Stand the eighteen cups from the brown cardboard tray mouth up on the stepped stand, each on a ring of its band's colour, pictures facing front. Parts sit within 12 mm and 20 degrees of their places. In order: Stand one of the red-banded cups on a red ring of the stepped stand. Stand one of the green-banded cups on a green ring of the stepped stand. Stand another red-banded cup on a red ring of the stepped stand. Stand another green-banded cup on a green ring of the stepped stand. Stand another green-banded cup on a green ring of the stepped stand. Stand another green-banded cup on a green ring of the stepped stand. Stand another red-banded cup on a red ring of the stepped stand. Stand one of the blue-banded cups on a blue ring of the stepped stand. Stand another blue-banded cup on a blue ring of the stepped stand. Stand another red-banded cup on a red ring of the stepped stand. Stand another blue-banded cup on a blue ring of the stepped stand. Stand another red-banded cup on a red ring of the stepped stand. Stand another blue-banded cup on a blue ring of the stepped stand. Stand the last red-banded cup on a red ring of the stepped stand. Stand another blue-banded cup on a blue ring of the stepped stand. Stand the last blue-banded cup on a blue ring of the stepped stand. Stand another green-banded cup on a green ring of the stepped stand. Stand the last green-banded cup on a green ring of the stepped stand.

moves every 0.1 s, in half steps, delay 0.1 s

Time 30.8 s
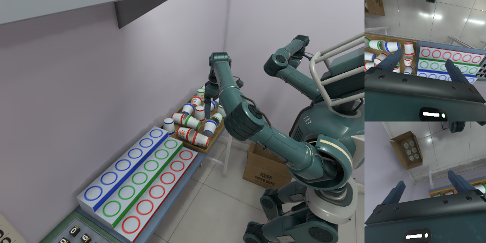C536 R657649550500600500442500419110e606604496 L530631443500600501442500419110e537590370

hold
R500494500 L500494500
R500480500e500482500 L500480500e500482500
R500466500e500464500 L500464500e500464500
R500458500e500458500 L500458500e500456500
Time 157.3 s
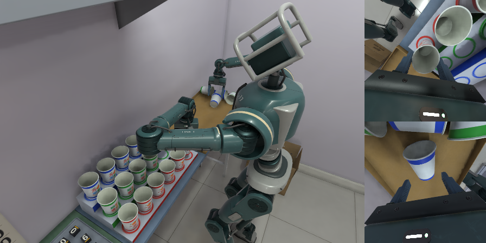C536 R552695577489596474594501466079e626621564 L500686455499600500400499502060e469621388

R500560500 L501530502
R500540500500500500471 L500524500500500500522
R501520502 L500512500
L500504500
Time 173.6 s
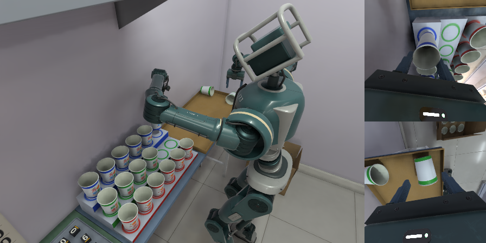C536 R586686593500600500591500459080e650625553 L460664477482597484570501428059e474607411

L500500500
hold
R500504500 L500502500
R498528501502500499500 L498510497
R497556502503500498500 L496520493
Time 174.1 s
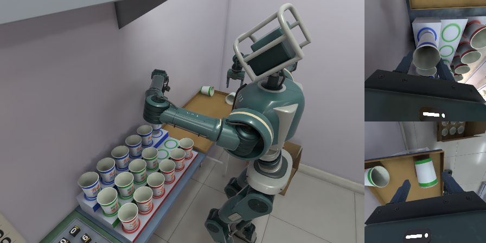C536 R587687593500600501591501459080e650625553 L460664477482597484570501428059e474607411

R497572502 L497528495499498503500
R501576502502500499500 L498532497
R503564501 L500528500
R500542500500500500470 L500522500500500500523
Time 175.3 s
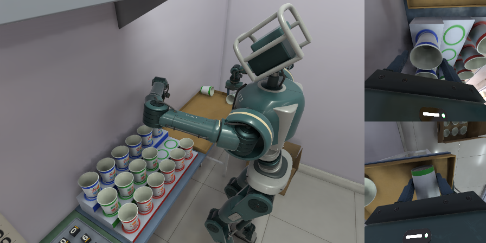C536 R586707594501600502591500459054e646625556 L459673476481597484570502429082e473611411

R480418472490498499500 L528438518510490496500
R462408446478496499500 L556436533519480493500
R442422418464492499500 L579448547523472488500
R426442397454490498500 L594462557525466484500
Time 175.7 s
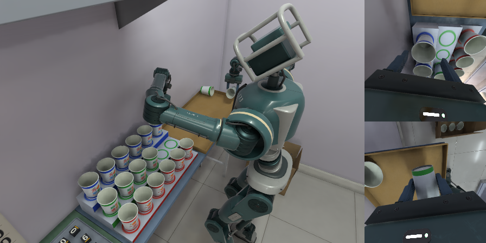C536 R582690588501600494592497460052e647624555 L465661480485598490576505435082e474606411

R417456387450488499500e433490532 L603470563527464483500
R418462384448488500500e429484530 L603476563526466481500e505496511
R417462382446490501500e425486528 L606478564524466478500e510498527
R416460385447490502500e427492522 L606480564523466476500
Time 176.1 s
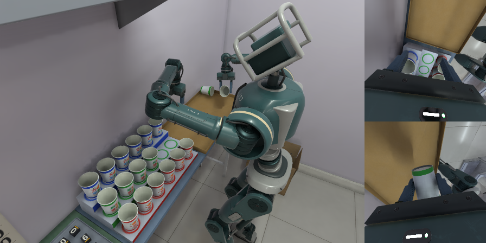C536 R566680564503592460595484471052e635622561 L487654493498600508590505458082e475604415

R417460387448490504500e425496519 L603478563523466476500
R414458386447492505500e418498516 L605476562522466475500
R416458388448494507500 L601476559519468474500
R420460394452494506500 L594478557517470475500
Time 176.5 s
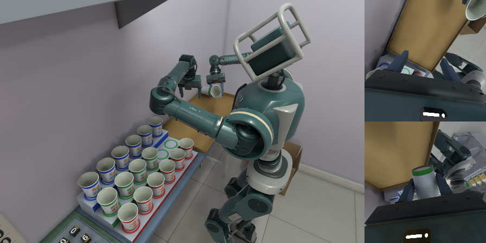C536 R548671540506570429597478486052e618621566 L510649506511596525598493482082e478604423

R435470415464496503500 L575484545513478480500
R451478436478498502500 L555488532509488487500
R473488465489500502500 L528492515
L509496506
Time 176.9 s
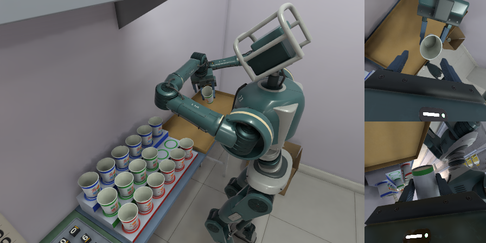C536 R534664521507549413598479496052e604623567 L527645516520591537598480497082e482604430

R499500498498502501500
hold
L497504499
L498514504500500496500
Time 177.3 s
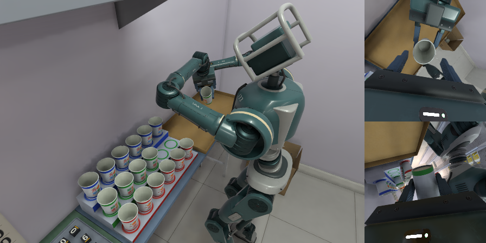C536 R532663520506548412598479495052e604623567 L528644517520591537598479497082e483604431

L496524509499502494500
L500532512497502495500
L506536513498502497500
L508532514
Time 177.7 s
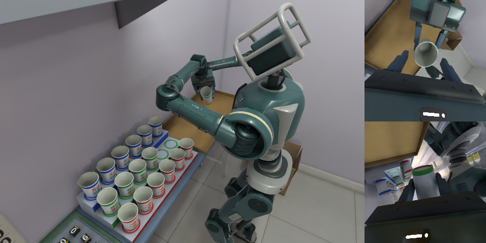C536 R532663520506548412598479495052e604623567 L528649518524590536597476496082e483607432

L506524510500500500476
L503514505
hold
hold
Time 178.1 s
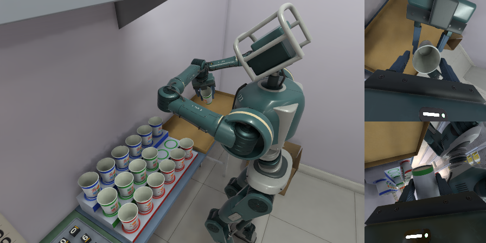C536 R533663520506548412598479495052e604623567 L529654520524590535597475496075e483610434

hold
hold
R500500500500500500523
hold
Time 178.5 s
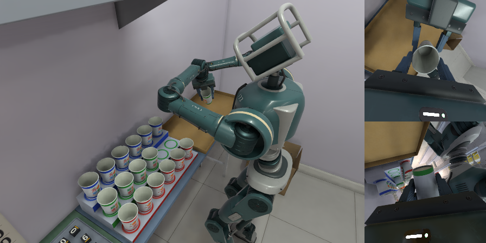C536 R532663520506548412598479495051e604623567 L529654521524590536597475496060e483610434

hold
hold
hold
hold
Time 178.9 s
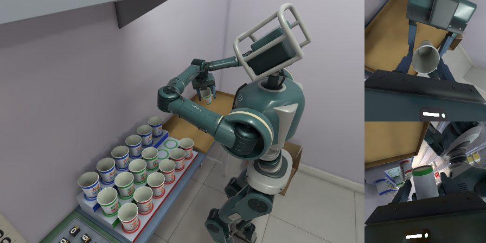C536 R532663520506548412598479495074e604623567 L529655521524590536597475496060e483610434

R500498504 L502498499
R500490523 L500490496
R501482547501496506506 L495480492
R505492561507486526500 L489472486
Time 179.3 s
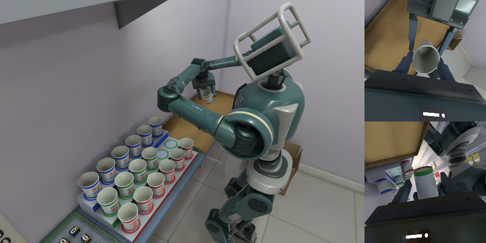C536 R533662523506548412598480496074e604623567 L529653520524590536597476496060e483610434

R512506564515472547500 L482468478499498498500
R516516559521462560500 L474476467495490496500
R513518551523458563500e516494499 L465488456491480496500
R513520546522454562500 L460500452487472494500
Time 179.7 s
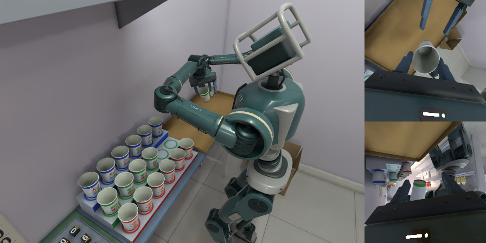C536 R535663537505560420597515517080e606623567 L524648514524591535597474502060e481607429

R513520544523450559500 L460508452484468493500
R513520544523448556500 L461512453484468493500
R513520544525446555500 L461512453485466495500
R514520545526442552500 L460514452483466496500
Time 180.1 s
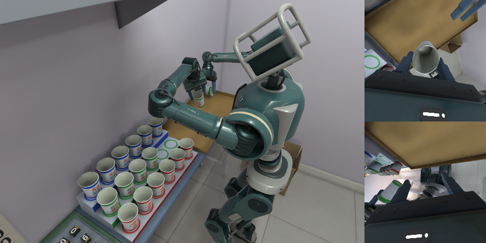C536 R538668547503575434568547556080e610623567 L515649503520593530592471528060e477606420

R514520545525440548500 L463514452485466495500
R514520545524438546500 L462514455486466497500
R514520545524436542500 L461516453486466497500e493490462
R511520545526434538500 L462516455486466497500
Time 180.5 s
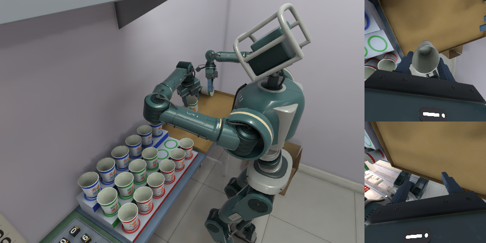C536 R541672557500587450517549585080e614623566 L507652493516596525580473554060e474605410

R511520545527434535500 L461516453486464497500
R513520546527432532500 L463516452487466499500
R511518547528430530500 L461516453487466499500
R510518546529428524500e516496499 L462514455487464499500
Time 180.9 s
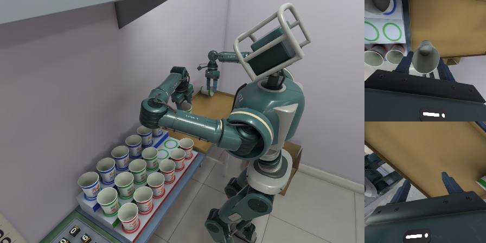C536 R544676567497595469460527588080e618624566 L499656483512597519562477575060e472604401

R508518547529428520500e513494499 L461516453488464500500
R507516550529428517500 L461516453488464500500
R506516551530426514500 L461516453488464500500
R503514550531424509500 L461514453489464502500
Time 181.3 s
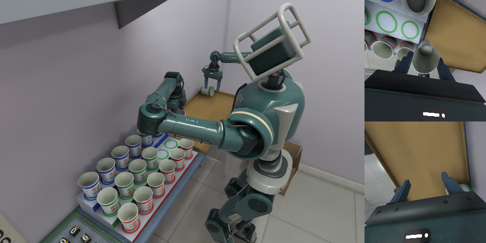C536 R545680577494599489417502556080e621623565 L490659473508599514538484591060e472604393

R500514549532426506500 L464514454489464502500
R500512549532426501500 L464516454491464501500
R499512550532424499500 L461516453491464501500
R494512551532426494500 L461516453490464504500
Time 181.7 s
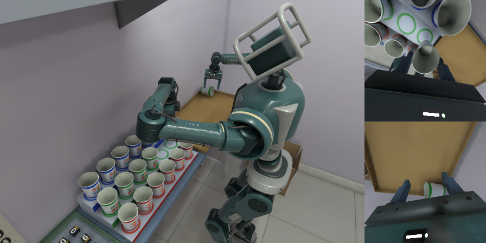C536 R546683588492599509400492502080e623624565 L482663463505600509512491599060e472604385

R492510552534426490500 L461518453490464504500
R489508550534426486500 L463520457492466505500e505498471
R487508551533430484500 L466522457492468505500
R482508561532436483500e480496506 L472524466495474503500
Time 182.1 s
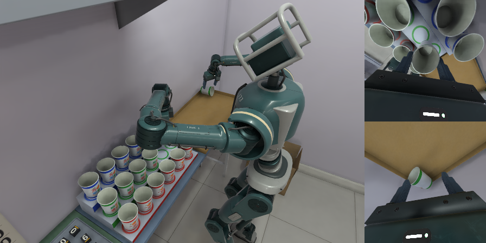C536 R543685599490595528415506448080e622625565 L474667453500600503486497599060e472605378

R475510570527446483500 L479526473497482502500
R471508567517468489500 L488526484497490502500
R478510556 L497524495
R488506534 L500516500
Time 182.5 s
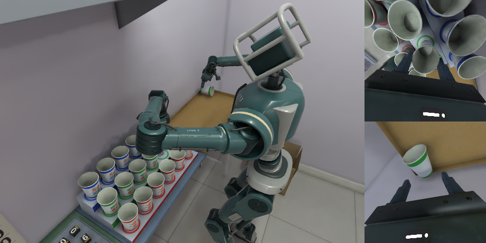C536 R538687614488591540437524426080e616625566 L470672448498600500474500596060e473607374

hold
R500498500
hold
hold
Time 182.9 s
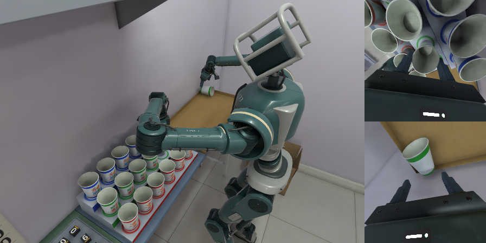C536 R538688616488591540436524427080e613625566 L470674448498600500474500597060e473608374

hold
R503526505501500497500 L501510502
R506554510 L501522502
R510572512501500497500 L501530502500502500500
R513570513 L501532502
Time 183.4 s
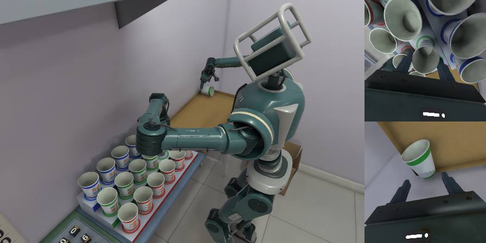C536 R538693617489591540437525427080e612627566 L470676448498600500474500597060e472609375

R509556511 L500528500
R507540507500500500470 L500524500502500499522
R504520502 L500514500
hold
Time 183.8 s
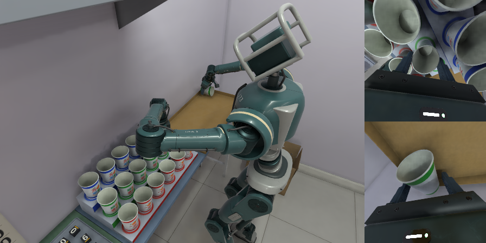C536 R540706620490591540437525427076e610631566 L470682448498600500475499597062e472611375

hold
hold
hold
R498496501 L500496500
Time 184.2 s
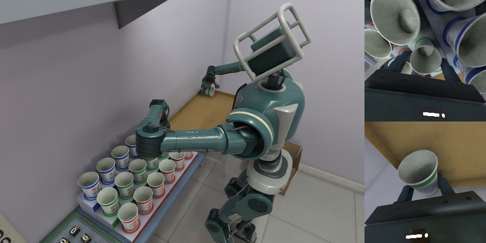C536 R540707620490591540437525427056e610631566 L470683448498600501475499597082e472612375

R495474496 L500478500
R492448486 L501458502500502500500
R487428464494506501500 L513444513506516499500
R482418438483512503500 L525438529512532497500e506474501
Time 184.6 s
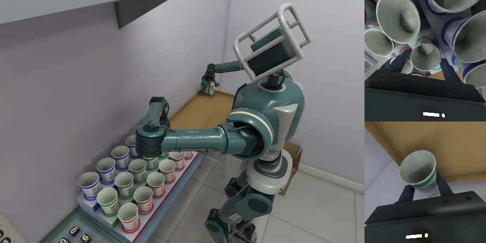C536 R539701618490591540437525427051e611629566 L470678448498600501475499597082e472610375

R480430408471522502500 L538444542517546497500
R481450387460530499500e489478502 L550454554520554497500
R481464372454534498500 L556464559522556501500
R485472370456536497500 L555468562523556502500
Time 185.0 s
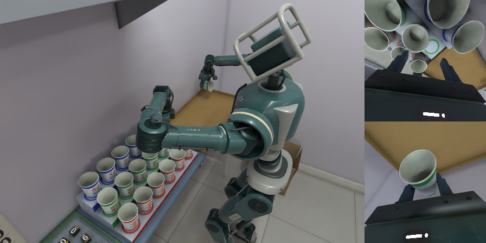C536 R536686600493597523426510434051e612625566 L478666457502599512507488599082e473606376

R485474368455536493500 L557470561524556504500
R485472368454536491500 L558472563526556507500
R483472367455536488500 L558472563527556509500
R484472369457536484500e472496501 L558472563528554511500
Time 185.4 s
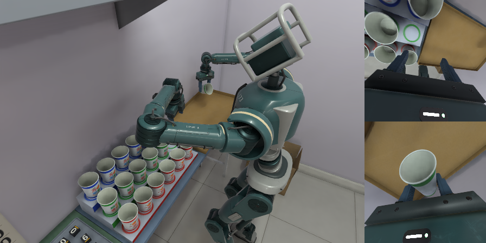C536 R532680572499600492411495455051e608624567 L490659470507596528548473583082e472606382

R485472368457536480500e471496502 L558472563529554512500
R485470368457534480500e471502499 L557472561528552515500
R485470370457532477500e468506499 L556472559528550518500
R484466369458532474500 L557470561529550520500e502496544
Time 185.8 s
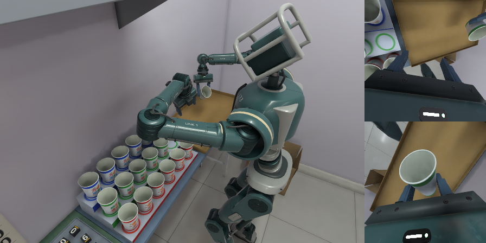C536 R529673544505592461402497481052e602623567 L503653484512590543579465550082e471606390

R486468372461530472500 L555472558529546520500e503496543
R487470381464526473500 L550474554527540521500e504496540
R488474401473518479500 L542480544521530515500e506494536
R489482429484510489500 L531484535513516509500e506494532
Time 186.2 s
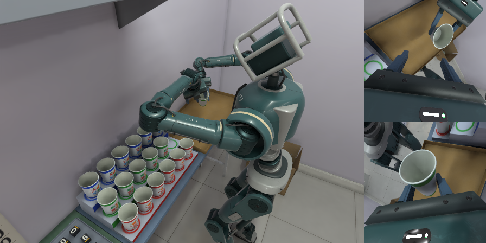C536 R526666517510576436401515502052e595625566 L515647497516581556595473512082e472605400

R493490459492506495500 L519490519505506504500
R499498487496502498500
hold
hold
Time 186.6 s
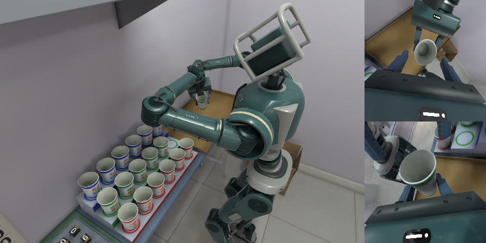C536 R525664507511570430402520505052e592625565 L520645501517579559597477503082e473604405

L501510509498500501500
L503520517496500505500
L507530522494500506500
L507532522496500505500
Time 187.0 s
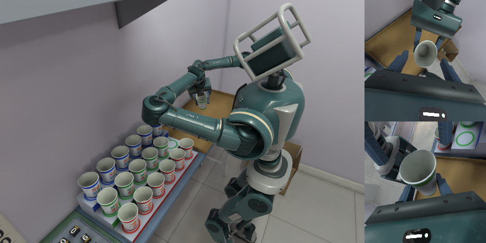C536 R525664507511570429402520505051e592625565 L520646503516580558597478504082e473605408

L504528518
L503522512498500501476
L501512506
hold
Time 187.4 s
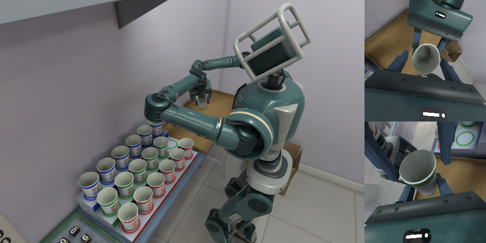C536 R525664507511570429402520505051e592625565 L521653507514582556598481504078e474606413

L500500500
hold
hold
R500498500500500500524
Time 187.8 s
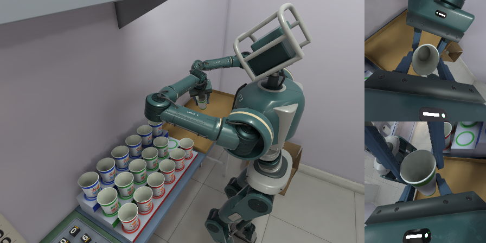C536 R525664507511570429402520505050e592625565 L522653507514582556598481504060e474606414

hold
hold
hold
hold
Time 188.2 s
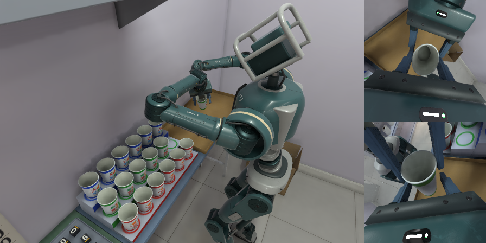C536 R525664507511570429402520505074e592625565 L521653507514582556598481504060e474606414

hold
L499496498
R498492508 L496478486
R496482519 L487464468
R497472530 L461478444493504504500
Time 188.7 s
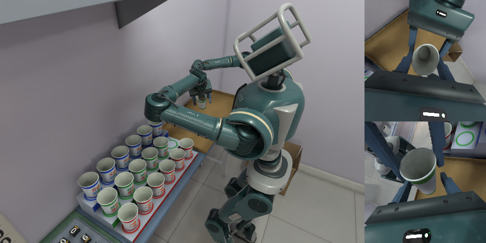C536 R524663508511570429402521505074e592625565 L521651506514582556598481504060e474605412

R500470542503500501506 L432506425488510510500
R506472555514500503500 L416530418482514513500e487512419
R515478566525500506500 L410546417479514515500e492516427
R521484572532500506500 L410552420479516515500e496518434
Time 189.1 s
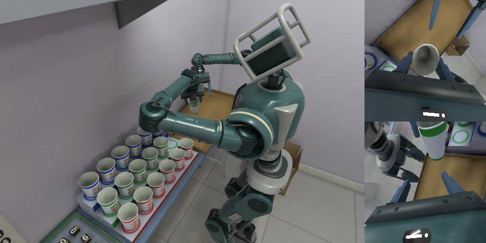C536 R525657517510573433402519506080e594622566 L508651491511587548599487500060e471606397

R524488572534500505500 L409556422478518514500
R521490564531500504500 L410558424478518514500
R520492554525500503500 L421560431478516514500
R515494543518500503500 L448556455485510510500
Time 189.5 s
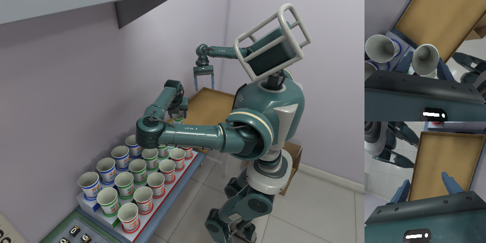C536 R529654532506587452401513510080e600618566 L488663474506594532599497488060e471611383

R510496531514500503500 L473550476
R506496517 L489530490
L498510497
R500500500502500499500
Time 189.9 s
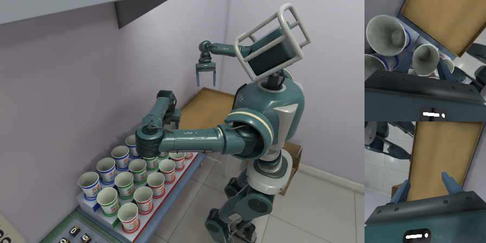C536 R532653539505592461401510511080e604616566 L480673467504597526599500484060e470615379

L501500502498500501500
hold
hold
L498518501
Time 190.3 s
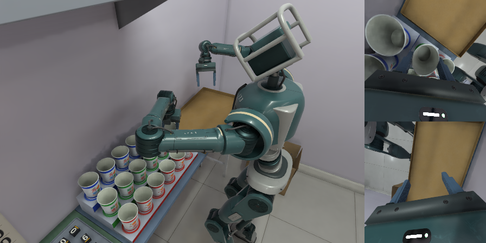C536 R532653539505592462401510512080e603616566 L481674467503597525599501484060e470615380

L497536499
L499544498499502498500
L500540500501502497522e499512506
L501524502
